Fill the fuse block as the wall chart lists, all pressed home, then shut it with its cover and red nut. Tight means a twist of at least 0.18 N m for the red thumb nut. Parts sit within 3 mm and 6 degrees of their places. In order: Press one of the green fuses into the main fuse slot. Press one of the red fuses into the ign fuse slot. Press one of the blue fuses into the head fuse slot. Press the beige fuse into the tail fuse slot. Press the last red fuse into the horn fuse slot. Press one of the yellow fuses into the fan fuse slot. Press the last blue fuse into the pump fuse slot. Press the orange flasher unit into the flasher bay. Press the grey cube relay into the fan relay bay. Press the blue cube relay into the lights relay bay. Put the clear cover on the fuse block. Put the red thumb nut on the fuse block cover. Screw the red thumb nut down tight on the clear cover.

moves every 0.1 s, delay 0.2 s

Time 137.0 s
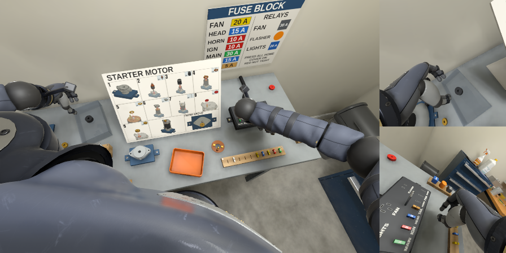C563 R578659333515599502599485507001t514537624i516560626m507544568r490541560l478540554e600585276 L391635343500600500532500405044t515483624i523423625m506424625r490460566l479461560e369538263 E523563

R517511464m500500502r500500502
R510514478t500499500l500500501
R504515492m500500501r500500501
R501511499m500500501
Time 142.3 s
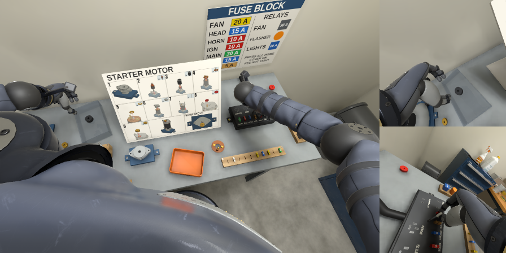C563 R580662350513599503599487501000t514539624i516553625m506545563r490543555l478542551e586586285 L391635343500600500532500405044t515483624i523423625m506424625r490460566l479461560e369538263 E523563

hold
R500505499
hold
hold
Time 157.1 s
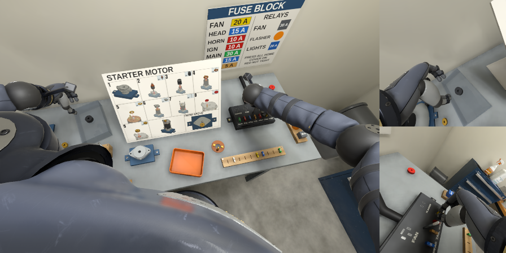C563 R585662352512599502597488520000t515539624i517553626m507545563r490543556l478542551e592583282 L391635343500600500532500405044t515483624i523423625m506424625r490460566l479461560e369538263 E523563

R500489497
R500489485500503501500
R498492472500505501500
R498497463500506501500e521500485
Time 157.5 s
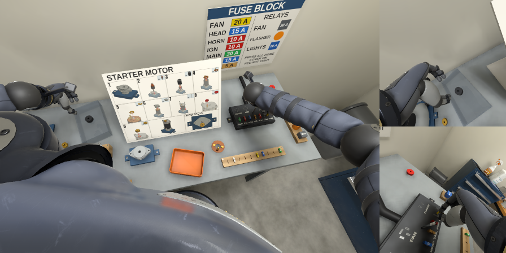C563 R585658351512599502597488519000t515539624i517553626m507545563r490543556l478542551e594582282 L391635343500600500532500405044t515483624i523423625m506424625r490460566l479461560e369538263 E523563

R498500461501506502500t503515495e520501484
R498502461500507502500
R498503462500507502500
R498505463500506501500
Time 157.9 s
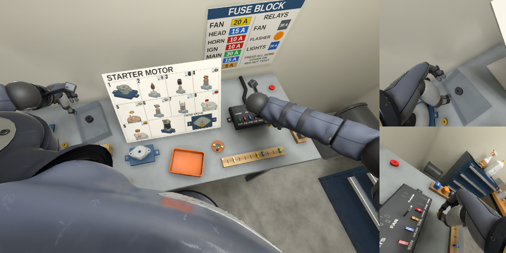C563 R584657335510600502599490510000t515539624i517553626m507545563r490543556l478542551e603582276 L391635343500600500532500405044t515483624i523423625m506424625r490460566l479461560e369538263 E523563

R498506464500506501500
R498507464500506502500e511506484
R498507466500506502500e510505485
R499510476
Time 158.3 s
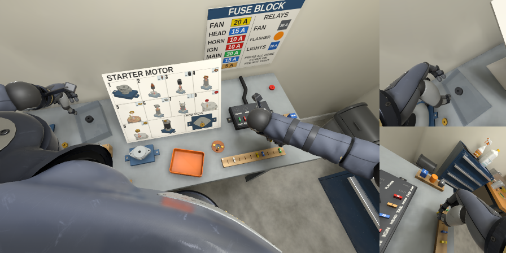C563 R583660319508600502600492500000t515539624i517553626m507545563r490543556l478542551e609586268 L391635343500600500532500405044t515483624i523423625m506424625r490460566l479461560e369538263 E523563

R499513487500502500500
R500512495
R500508499
R500505500
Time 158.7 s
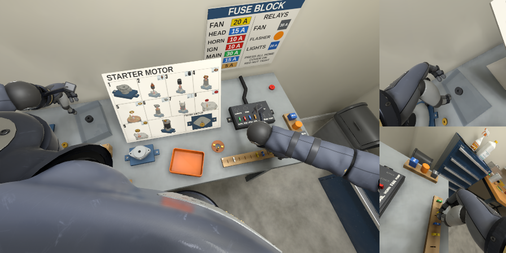C563 R583663310507600502600494496000t515539624i517553626m507545563r490543556l478542551e611588263 L391635343500600500532500405044t515483624i523423625m506424625r490460566l479461560e369538263 E523563

hold
hold
hold
hold
R500500500498496499500
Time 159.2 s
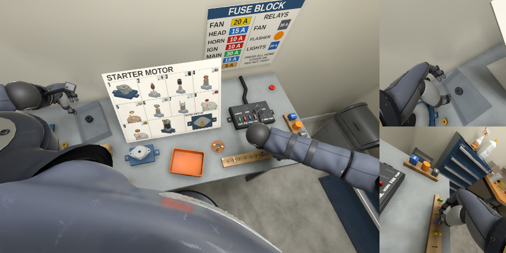C563 R583666309507600502600494495000t515539624i517553626m507545563r490543556l478542551e610589262 L391635343500600500532500405044t515483624i523423625m506424625r490460566l479461560e369538263 E523563

R499501500497493499500
R499501500498495499500
hold
R501500500
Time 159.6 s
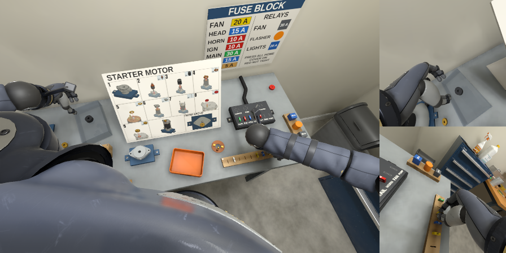C563 R583666309508600500600492502000t515539624i517553626m507545563r490543556l478542551e610589263 L391635343500600500532500405044t515483624i523423625m506424625r490460566l479461560e369538263 E523563

R501501500
R500501500
R499501500
R500501500
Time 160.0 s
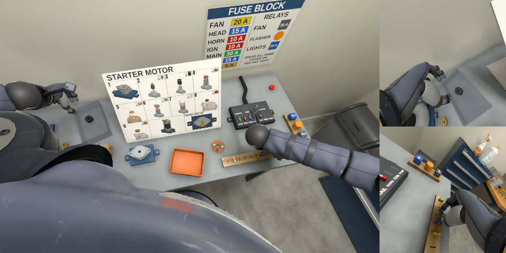C563 R583666309508600499600492502000t515539624i517553626m507545563r490543556l478542551e610589263 L391635343500600500532500405044t515483624i523423625m506424625r490460566l479461560e369538263 E523563

R500501500
R500501500
R500501500
hold
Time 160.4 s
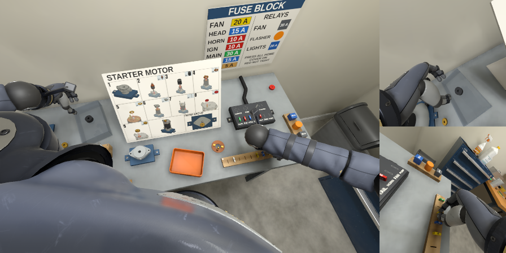C563 R583667310508600499600492502000t515539624i517553626m507545563r490543556l478542551e610589263 L391635343500600500532500405044t515483624i523423625m506424625r490460566l479461560e369538263 E523563

hold
Rt503516494
hold
hold
R500501499
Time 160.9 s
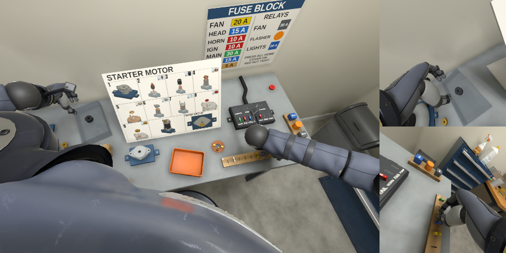C563 R583667310508600499600492502000t516539624i517553626m507545563r490543556l478542551e610589263 L391635343500600500532500405044t515483624i523423625m506424625r490460566l479461560e369538263 E523563

R500503499
hold
R500502500
hold
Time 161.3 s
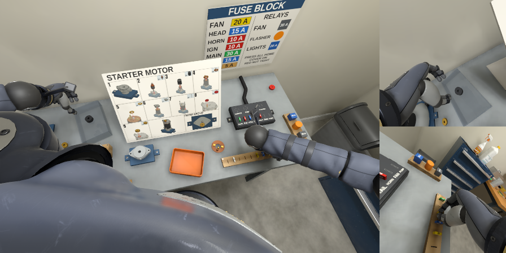C563 R583668309508600499600492502000t516539624i517553626m507545563r490543556l478542551e610590263 L391635343500600500532500405044t515483624i523423625m506424625r490460566l479461560e369538263 E523563

hold
Rt502512496i501488496
Rt501504499i500496499
Rt500499500i500501500
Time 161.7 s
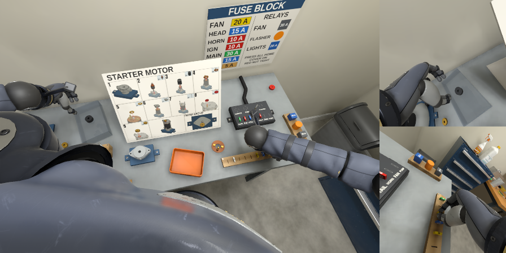C563 R583668309508600499600492502000t516539624i517554626m507545563r490543556l478542551e610590263 L391635343500600500532500405044t515483624i523423625m506424625r490460566l479461560e369538263 E523563

Rt500498500i501502500
Rt500497500i500503500
Rt500497500
hold
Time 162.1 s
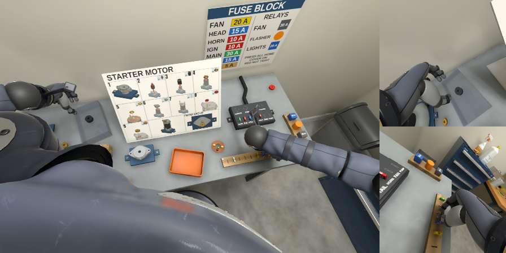C563 R583668309508600499600492502000t515537624i517556626m507545563r490543556l478542551e610590263 L391635343500600500532500405044t515483624i523423625m506424625r490460566l479461560e369538263 E523563

hold
Ri500500499
Rt500498500
Rt501498500
hold
R500500500500499500500
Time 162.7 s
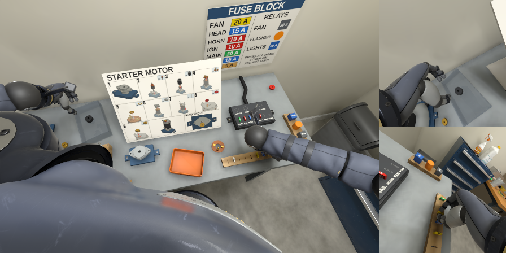C563 R583668309508600499600492502001t515535624i517557625m507545563r490543556l478542551e610590263 L391635343500600500532500405044t515483624i523423625m506424625r490460566l479461560e369538263 E523563

R500500499501497498500
R500499498501496496500
R500499498500496496500t500501500
R500499499500497497500i500501500m500500502r500499501l500499501
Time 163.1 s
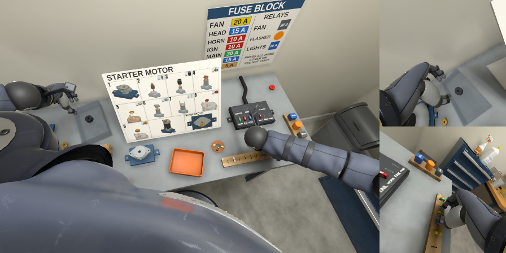C563 R583668309509600500599491504003t516534624i517557625m507545563r490543556l478542551e610590263 L391635343500600500532500405044t515483624i523423625m506424625r490460566l479461560e369538263 E523563

Rt499501500m500501504r500500503
Ri499501500m500499505r500499504l501498505
Rm500498507r500497505l501499504
Rr500498506l501499506
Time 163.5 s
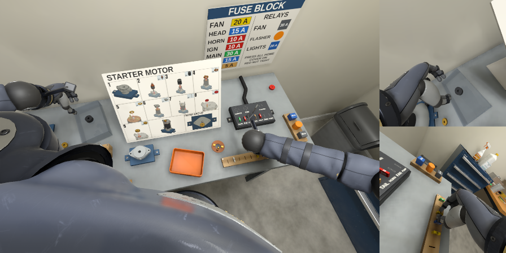C563 R583668309513599501599486508002t516534624i517558625m507545565r490542557l478541551e609590263 L391635343500600500532500405044t515483624i523423625m506424625r490460566l479461560e369538263 E523563

Rm500500502r500499505
Rm500500502
Rt499503500i500497500m500500503r500500502l500500502
Rt499504500
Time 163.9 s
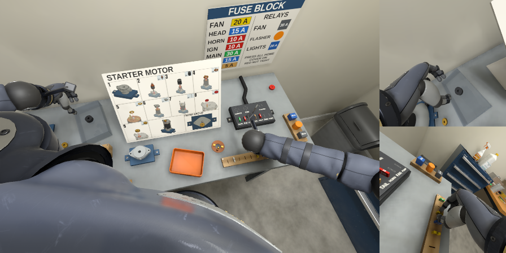C563 R583668309513599501599487508001t515535624i516559625m507543571r490540564l479539557e609590263 L391635343500600500532500405044t515483624i523423625m506424625r490460566l479461560e369538263 E523563

Rt500504500i501496500
R501499500t500504500i500496500
Rt500501500i500499500
Rt501508497i501493497m500500499r500500498l501500499
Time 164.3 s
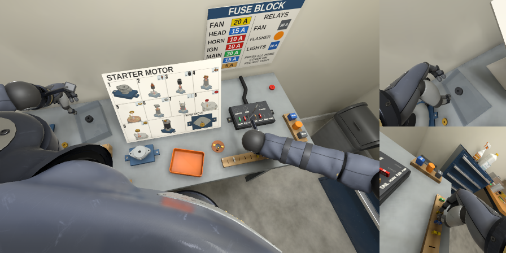C563 R583668309513599501599487508000t515538624i516556625m507544574r490540566l478539560e609590263 L391635343500600500532500405044t515483624i523423625m506424625r490460566l479461560e369538263 E523563

Rt502516493i503485493m500500497r500500497l501500497
Rt503520491i504481491r500500497
Rm500500497r500500497l501500497
Rm500500497r500500497
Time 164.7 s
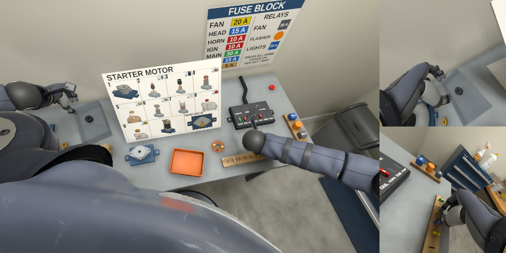C563 R583667309513599501599487508000t515539624i516554625m507544573r490540565l479539558e610590263 L391635343500600500532500405044t515483624i523423625m506424625r490460566l479461560e369538263 E523563

Rm500500497r500500497l500500498
R500496500m500500497r500500497l500500498
R500492501e502493503
R501486509m500500497r500501497l500501498
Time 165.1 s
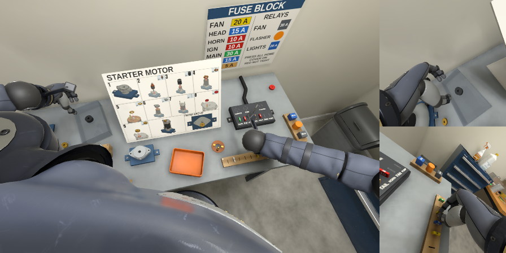C563 R583667309513599501599487508000t515540623i516554625m507544569r490540561l479539555e610590263 L391635343500600500532500405044t515483624i523423625m506424625r490460566l479461560e369538263 E523563

R503482519
R505484532m500500497l500501498
R507489542
R508492546m500501498r499501499l500501499e486491522
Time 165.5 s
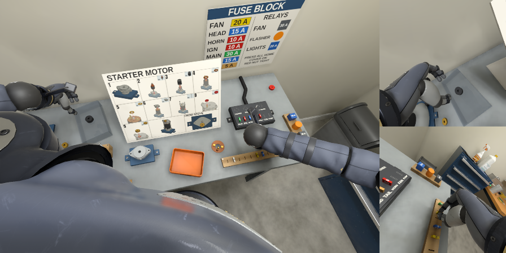C563 R583663312513599501599487508000t515540623i516554625m507544566r490540558l479540553e610587265 L391636343500600500532500405044t515483624i523423625m506424625r490460566l479461560e369538263 E523563

R507492546e483490524
R505494544
R503496541r500502499
R499499536
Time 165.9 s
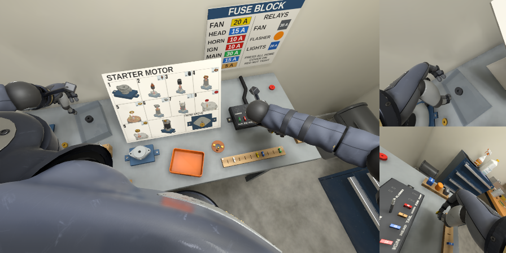C563 R586658332513599500599487508000t515540623i516554625m507545563r490541557l478541551e604583274 L391635343500600500532500405044t515483624i523423625m506424625r490460566l479461560e369538263 E523563

R496502531
R496508521
R498511512
R499508505
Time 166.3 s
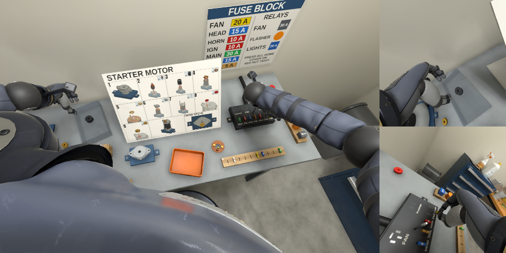C563 R587657347513599500599487508000t515540623i516554625m507545563r490543556l478541551e594582282 L391635343500600500532500405044t515483624i523423625m506424625r490460566l479461560e369538263 E523563

R500504501
hold
hold
hold
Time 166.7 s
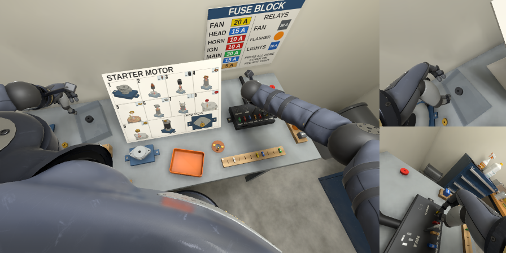C563 R586661352513599501599487508000t515540623i517554625m507545563r490543556l478541551e589584284 L391635343500600500532500405044t515483624i523423625m506424625r490460566l479461560e369538263 E523563

R499501499501501499500
R498502498501502498500
R498501498501501498500
hold
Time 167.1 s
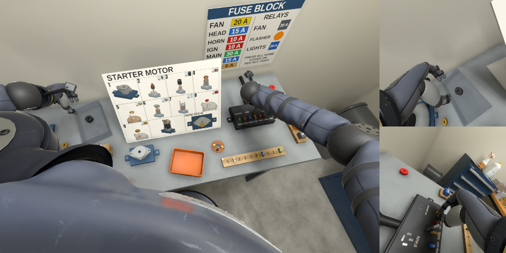C563 R585661351514599501599486507000t515540623i517554625m507545563r490543556l478541551e589584284 L391635343500600500532500405044t515483624i523423625m506424625r490460566l479461560e369538263 E523563

R501502500
R501503500
R500504500
R500505499
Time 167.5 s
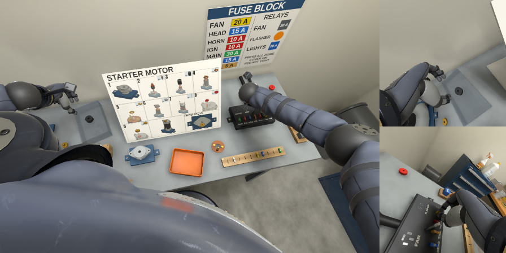C563 R585662351516599502598484507000t515540623i517554625m507545563r490543556l478541551e588585284 L391635343500600500532500405044t515483624i523423625m506424625r490460566l479461560e369538263 E523563

R500505499
hold
R500505500
hold
